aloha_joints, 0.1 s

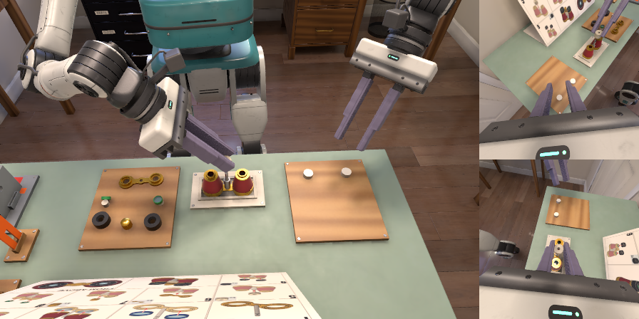R joints 48 16 -40 92 -111 86 -35, 500 28 103, 5 63 -77, 100 -8 0, 23. L joints 72 77 -77 113 -86 50 -17, 496 265 117, 41 -46 -79, -74 -67 0, 34. Torso joints 340. Base. Camera 890 24 559, -64 5 -76, 11 99 -3
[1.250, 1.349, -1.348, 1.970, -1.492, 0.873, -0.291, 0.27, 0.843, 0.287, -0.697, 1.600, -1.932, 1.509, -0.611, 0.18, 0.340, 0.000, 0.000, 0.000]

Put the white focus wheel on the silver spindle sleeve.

[1.250, 1.349, -1.348, 1.970, -1.493, 0.873, -0.290, 0.27, 0.839, 0.288, -0.699, 1.599, -1.933, 1.505, -0.614, 0.00, 0.340, 0.000, 0.000, 0.000]
